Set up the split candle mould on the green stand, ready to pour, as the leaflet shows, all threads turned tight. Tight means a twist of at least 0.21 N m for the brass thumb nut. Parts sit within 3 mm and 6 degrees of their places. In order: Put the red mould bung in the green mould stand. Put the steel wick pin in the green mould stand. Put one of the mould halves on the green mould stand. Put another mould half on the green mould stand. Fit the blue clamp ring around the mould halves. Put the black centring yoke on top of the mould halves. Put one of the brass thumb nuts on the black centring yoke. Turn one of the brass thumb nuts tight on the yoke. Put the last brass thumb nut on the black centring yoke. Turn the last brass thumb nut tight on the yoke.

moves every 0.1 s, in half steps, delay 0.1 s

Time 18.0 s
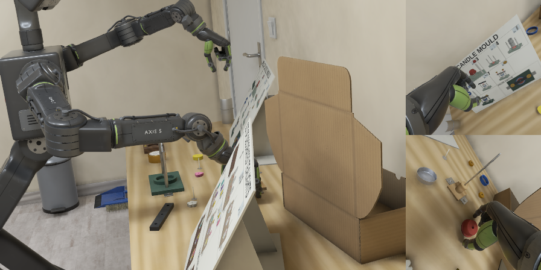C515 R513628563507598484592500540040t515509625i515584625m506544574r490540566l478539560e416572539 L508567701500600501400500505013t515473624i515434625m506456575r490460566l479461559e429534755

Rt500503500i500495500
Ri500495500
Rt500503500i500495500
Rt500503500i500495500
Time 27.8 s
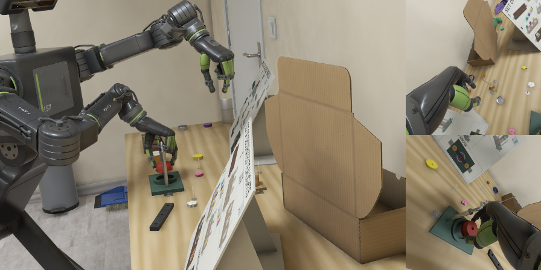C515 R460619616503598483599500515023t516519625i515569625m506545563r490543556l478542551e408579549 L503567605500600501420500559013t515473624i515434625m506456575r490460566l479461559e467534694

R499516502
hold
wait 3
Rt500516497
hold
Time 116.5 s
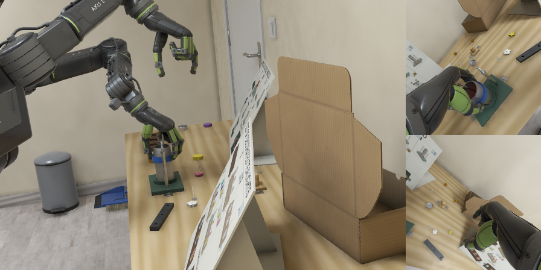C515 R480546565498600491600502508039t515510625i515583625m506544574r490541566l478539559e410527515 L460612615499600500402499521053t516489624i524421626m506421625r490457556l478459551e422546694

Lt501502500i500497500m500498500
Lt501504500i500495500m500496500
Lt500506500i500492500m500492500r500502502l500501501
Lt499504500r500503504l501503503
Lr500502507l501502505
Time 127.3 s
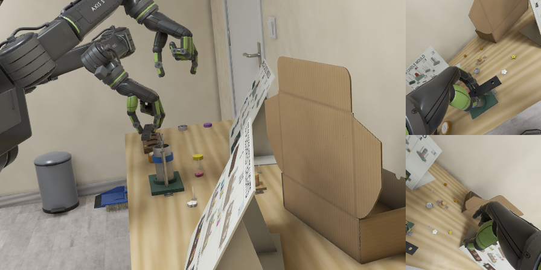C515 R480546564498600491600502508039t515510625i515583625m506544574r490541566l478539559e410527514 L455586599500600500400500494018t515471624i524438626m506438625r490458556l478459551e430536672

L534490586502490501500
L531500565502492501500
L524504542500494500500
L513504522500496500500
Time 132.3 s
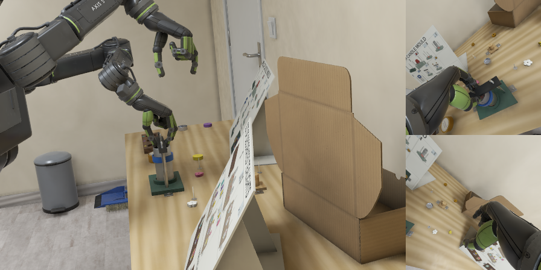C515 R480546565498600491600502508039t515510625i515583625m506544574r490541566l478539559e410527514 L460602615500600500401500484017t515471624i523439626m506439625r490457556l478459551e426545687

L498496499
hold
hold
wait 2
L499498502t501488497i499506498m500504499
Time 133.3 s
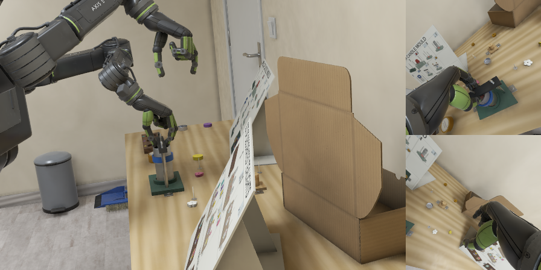C515 R480546565498600491600502508039t515510625i515583625m506544574r490541566l478539559e410527514 L460602615500600500401500484020t515473625i524438626m506438625r490457556l478459551e426545687

Lt500506500i500491500m500493500r500501502l500500502
Lt500504500i500493500m500494500r500502506l500501503
Lt500501500i500496500r500500505l501502506
Lr500501503l500501504
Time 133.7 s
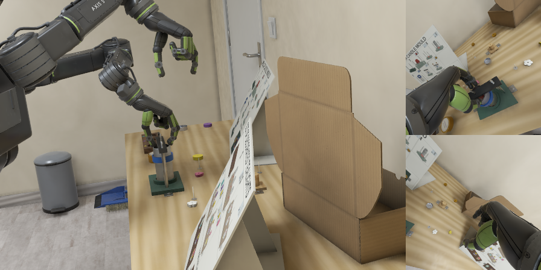C515 R480546565498600491600502508039t515510625i515583625m506544574r490541566l478539559e410527514 L461602615500600500401500484033t514478625i524430626m507430625r490459560l478459553e426545687

L496484499r500500502l500500502
L496466499r500500502l500500502
L498458499r500500502
L498460499r500500502
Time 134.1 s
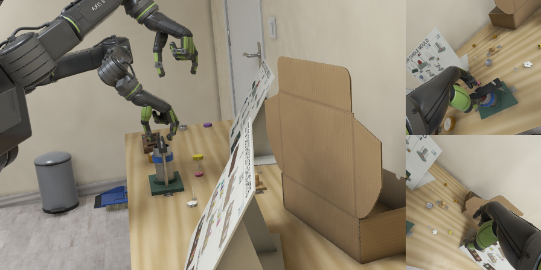C515 R480546565498600491600502508039t515510625i515583625m506544574r490541566l478539559e410527514 L460598615500600500401500484033t515477625i524429626m507430625r490459563l478460557e426544687

L497472500r500500502l501500501
Lr500500502l501500501
Lr500501501
Lr500501501l500500501
L500498500t500503500i500497500m500497500
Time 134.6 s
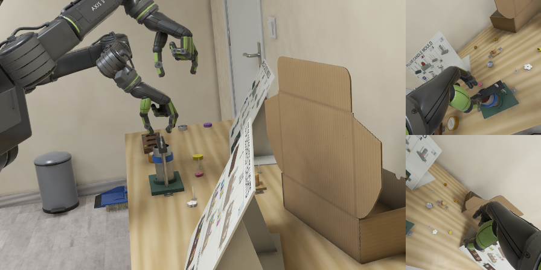C515 R480546565498600491600502508039t515510625i515583625m506544574r490541566l478539559e410527514 L460593615500600500401500484033t515477625i524429626m507430625r490459566l479460559e425541687

L507496519500490500500t500504500i500495500m500495500
L517494547500478500500
L532500576500466500500e482502532
L543512596500458500500e477506541
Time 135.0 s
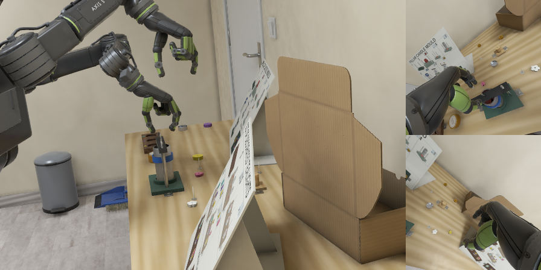C515 R480546564498600491600502508039t515510625i515583625m506544574r490541566l478539559e410527514 L463593620500600501403500476040t514480625i524425626m507425625r490460566l478461559e424542690

L546522599500458500500e480516535
L542528588500460500500e485518526
L533526569500468500500e490516518
L521520548501476498500e495510509
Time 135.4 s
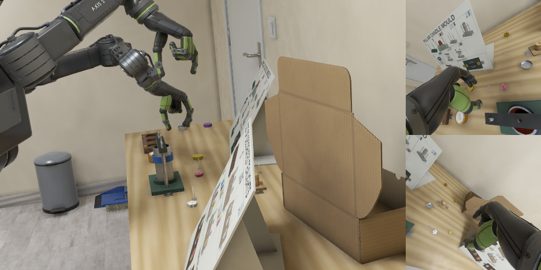C515 R481546565498600491600502508039t515510625i515583625m506544574r490541566l478539559e410527514 L472598641499600500415499447042t514481625i524424626m507425625r490460566l478460559e420544698

L510510522501488498500
L500502506
hold
hold
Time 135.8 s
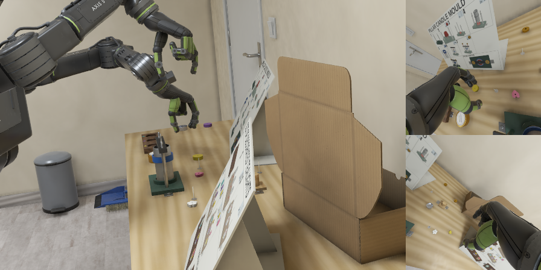C515 R481546565498600491600502508039t515510625i515583625m506544574r490541566l478539559e410527514 L476601648500600500421500438042t514481625i524424626m507425625r490460566l478460559e419546699

hold
B500502496
B499507486
L498498499500498500500 B498514474
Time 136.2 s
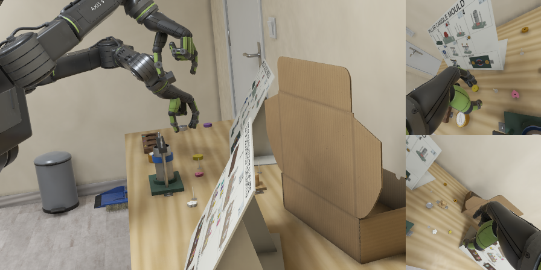C515 R480546564498600491600502507039t515510625i515583625m506544574r490541566l478539559e410527514 L476601647500600500421500439042t514481625i524424626m507425625r490460566l478460559e419546699

L497498503 B498520463
L498498506500500500500 B498525453
B498529445
B498532437
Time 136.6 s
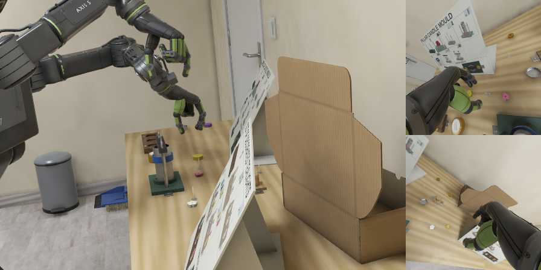C515 R475546556497600491600502495039t515510625i515583625m506544574r490541566l478539559e400527515 L481601639500600501414500449042t514481625i524424626m507425625r490460566l478460559e430546698

B498536431
B498539426
B498539424
B498540423
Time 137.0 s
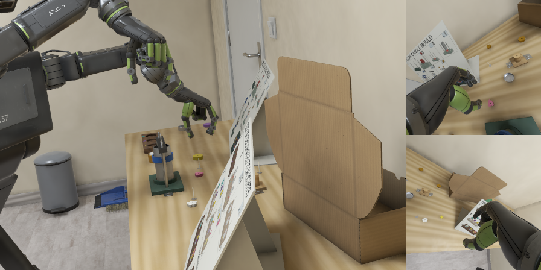C515 R465546543495600492596502474039t515510625i515583625m506544574r490541566l478539559e384527520 L489601623500600501405500469042t514481625i524424626m507425625r490460566l478460559e450546692

B498539425
B498538427
B498535432
B498532439
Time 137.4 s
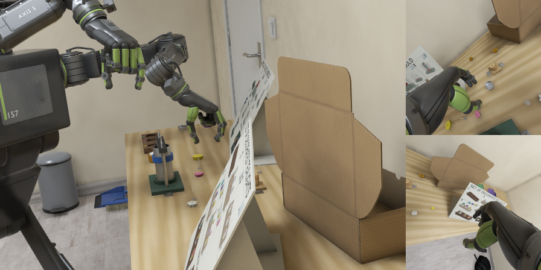C515 R451546533494600493588502452039t515510625i515583625m506544574r490541566l478539559e366527528 L492601605500600501400500491042t514481625i524424626m507425625r490460566l478460559e471546681

B498528447
B498523456
B498517465
B499512476
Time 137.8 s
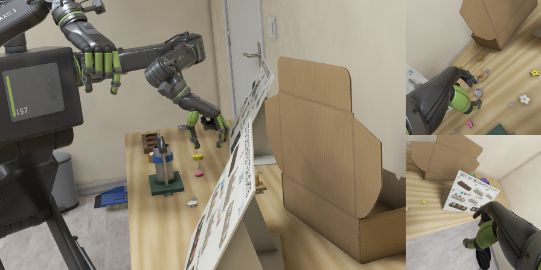C515 R441546528493600494579502439039t515510625i515583625m506544574r490541566l478539559e355527537 L493601593500600501400500507042t514481625i524424626m507425625r490460566l478460559e484545670

B499506488
hold
hold
hold
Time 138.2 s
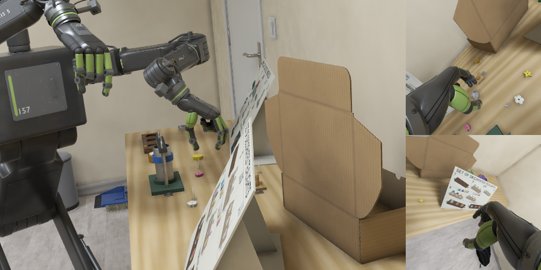C515 R438546527493600495577502437039t515510625i515583625m506544574r490541566l478539559e352527540 L492601590500600501401500510042t514481625i524424626m507425625r490460566l478460559e487545666

hold
L503498503
L523502510500498500500
L548508518500494500500
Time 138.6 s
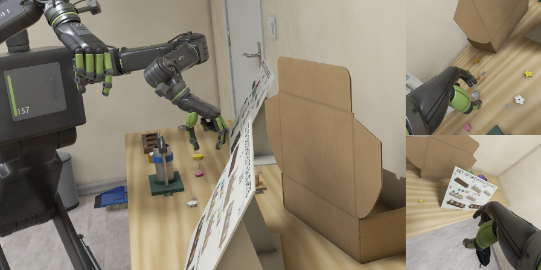C515 R438546527492600494577502437039t515510625i515583625m506544574r490541566l478539559e352527540 L493601590500600500400500510042t514481625i524424626m507425625r490460566l478460559e487546667

L576514529500490500500
L596518539498486499500
L606520543498484499500e502508531
L608520544500484500500e501506520
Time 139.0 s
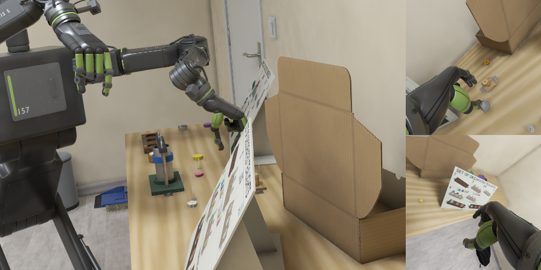C515 R438546527492600494577502437039t515510625i515583625m506544574r490541566l478539559e352527540 L511605597500600500400500501042t514481625i524424626m507425625r490460566l478460559e488548674

L608518544498482499500e501512514
L608520547498478499500e500512506
L608522547500476497500e501512490
L605520547500474497500e500512479
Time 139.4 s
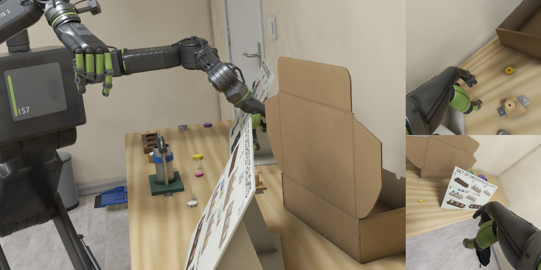C515 R438546527492600494577502437039t515510625i515583625m506544574r490541566l478539559e352527540 L536610608499600500401499486042t514481625i524424626m507425625r490460566l478460559e488550678

L595520544498472499500
L580518539498472499500
L560510529500476497500
L539506519500480497500
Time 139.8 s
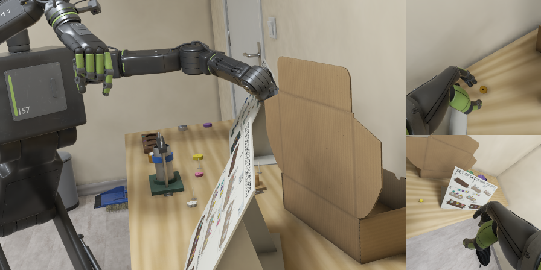C515 R438546527492600494577502437039t515510625i515583625m506544574r490541566l478539559e352527540 L557615617499600500406499466042t514481625i524424626m507425625r490460566l478460559e488553672

L516500509
L502498501
hold
hold
hold
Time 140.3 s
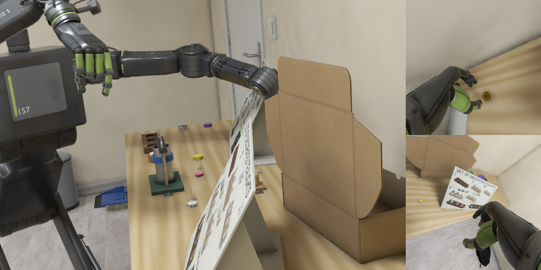C515 R438546527492600494577502437039t515510625i515583625m506544574r490541566l478539559e352527540 L561616619500600500408500460042t514481625i524424626m507425625r490460566l478460559e488555668

hold
hold
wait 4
L494520495
L494542489502498501500
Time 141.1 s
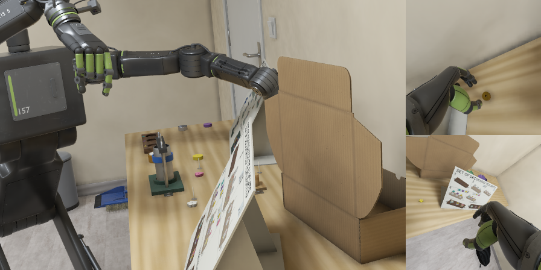C515 R438546527492600494577502437039t515510625i515583625m506544574r490541566l478539559e352527540 L561617619500600500408500460042t514481625i524424626m507425625r490460566l478460559e488555668

L495546493
L496538499500500500500
L496522502
L497504503
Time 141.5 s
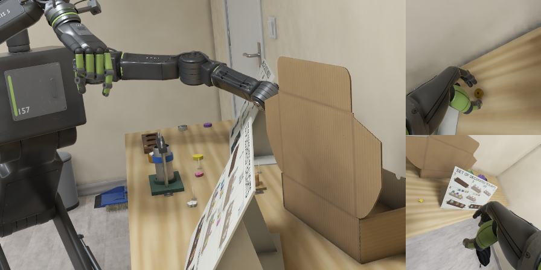C515 R438547527492600495577502437039t515510625i515583625m506544574r490541566l478539559e352527540 L560627617499600500409500460042t514481625i524424626m507425625r490460566l478460559e487560664

hold
hold
hold
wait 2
L497504500
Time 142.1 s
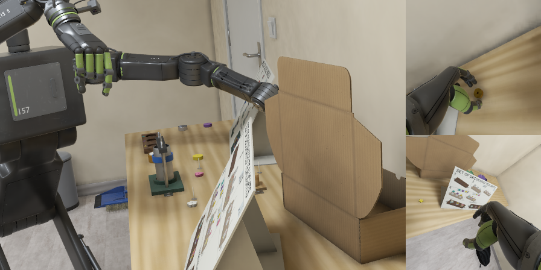C515 R438546527492600494577502437039t515510625i515583625m506544574r490541566l478539559e352527540 L560627617500600500409500460042t514481625i524424626m507425625r490460566l478460559e487560664

L497512500
L496514499
L496512499
L496506502
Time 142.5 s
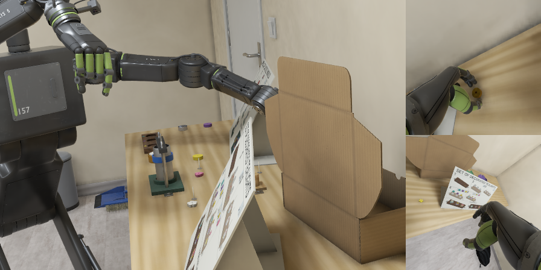C515 R438546527492600494577502437039t515510625i515583625m506544574r490541566l478539559e352527540 L560629617500600500409500460042t514481625i524424626m507425625r490460566l478460559e486562663

hold
hold
L497496500t501493500i500506500m500505500
hold
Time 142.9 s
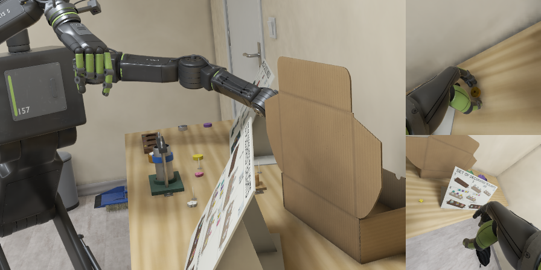C515 R438546527492600494577502437039t515510625i515583625m506544574r490541566l478539559e352527540 L560631617500600500409500459041t514481625i524424626m507425625r490460566l478460559e486562663

Lt500494500i500506500m500505500
Lt500495500i500506500m500505500
Lt500496500i500506500m500505500
Lt500495500i500506500m500505500
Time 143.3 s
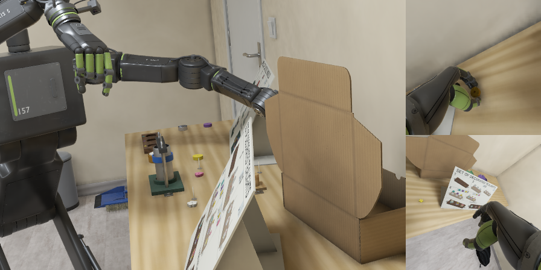C515 R438546527492600494577502437039t515510625i515583625m506544574r490541566l478539559e352527540 L560631617500600500409500460026t515473625i524433626m507432625r490460566l478460559e486562663

Lt500495500i500506500m500505500
Lt500498499i500502499m500501499
Lt500494498i499503499m500502499r500500499l501500499
Lt501489496i499505498m499504498r500500497l501500497
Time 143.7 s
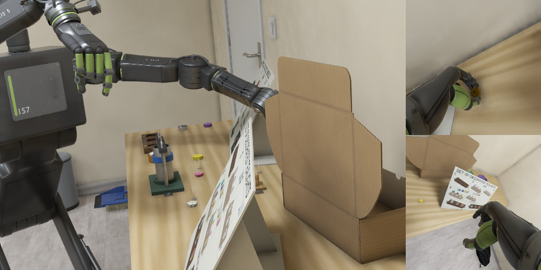C515 R438546527492600494577502437039t515510625i515583625m506544574r490541566l478539559e352527540 L560631617500600500409500460022t515472625i524436626m507434625r490460566l478460559e486562663

Lt501488496i499506498
Lt501489497i499507498m500506498r500500497l500500497
Lr500500497l500500498
Ll500500498
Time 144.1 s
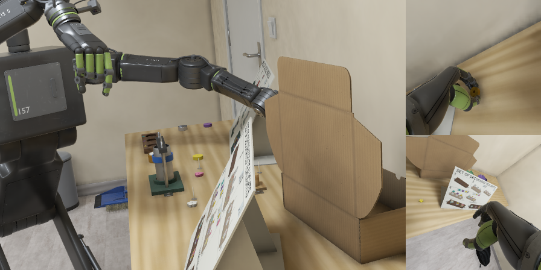C515 R438546527492600494577502437039t515510625i515583625m506544574r490541566l478539559e352527540 L560631617500600500409500460020t515470624i524437625m506435625r490460563l479460556e486562663

Lr500500497l501499498
L496492502
L496468502r500499497l500499498
L493442499e505468507
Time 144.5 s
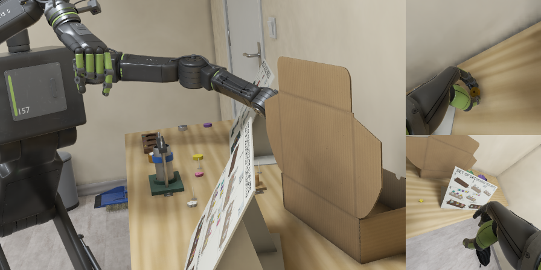C515 R438546527492600495577502437039t515510625i515583625m506544574r490541566l478539559e352527540 L560630617500600500409500459020t515470624i524437625m507435625r490460560l479459554e486562663

L473420495500496500500
L450410490500494500500r500499498l500499498
L423414485500494500500
L401426482500492500500
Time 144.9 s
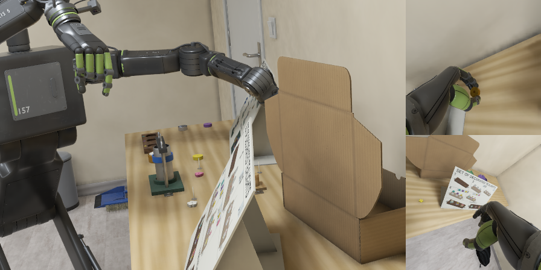C515 R438546527492600495577502437039t515510625i515583625m506544574r490541566l478539559e352527540 L553613616500600500410500457020t515470624i524437625m507435625r490459557l478458551e488554668

L388438482500492500500r499498499e501470517
L383448482502492501500
L380456482502492501500
L379460484502492501500
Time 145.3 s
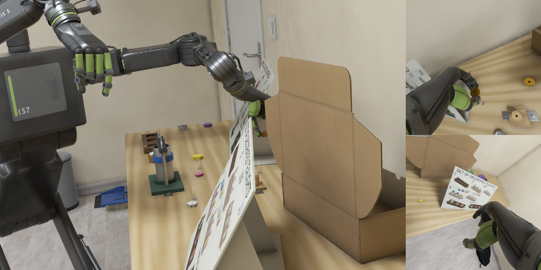C515 R438546527492600495577502437039t515510625i515583625m506544574r490541566l478539559e352527540 L529600611501600500413501451020t515470624i524437625m507435625r490457556l478458551e488547674

L377466485500490503500e496470480
L376470484500492503500e491444471
L373472484500492503500e486432464
L372474485502492501500e479426452
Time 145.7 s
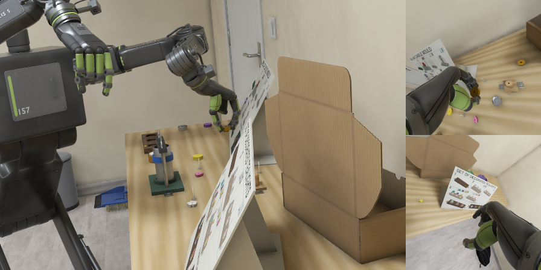C515 R438546527492600495577502437039t515510625i515583625m506544574r490541566l478539559e352527540 L503594608501600499416501446020t515470624i524437625m507435625r490457556l478458551e487540671

L372476485502490501500e469420441
L374480485502490501500e458416433
L386486485502492501500e452424434
L398490485500494503500e451438438
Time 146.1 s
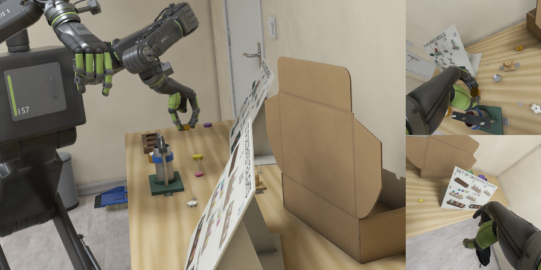C515 R438546527492600495577502437039t515510625i515583625m506544574r490541566l478539559e352527540 L476589604502600500419501441020t515470624i524437625m507435625r490457556l478458551e481523660

L423494488500494503500e459456450
L447500491e472478462
L473502495500498503500e486496480
L490500499
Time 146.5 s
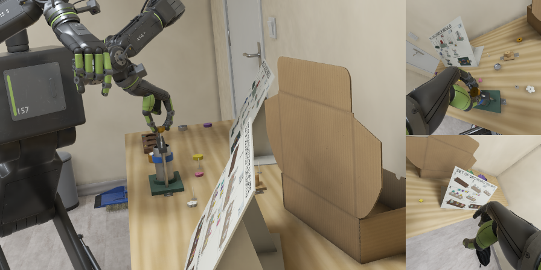C515 R438546527493600495577502437039t515510625i515583625m506544574r490541566l478539559e352527540 L462589602501600500422501438020t515470624i524437625m507435625r490457556l478458551e472513649

hold
hold
hold
hold
hold
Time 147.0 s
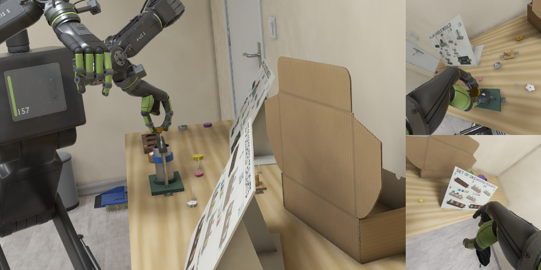C515 R438546527493600495577502437039t515510625i515583625m506544574r490541566l478539559e352527540 L461589602500600500422500438020t515470624i524437625m507435625r490457556l478458551e471513648

hold
hold
L499500502
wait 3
L502510501
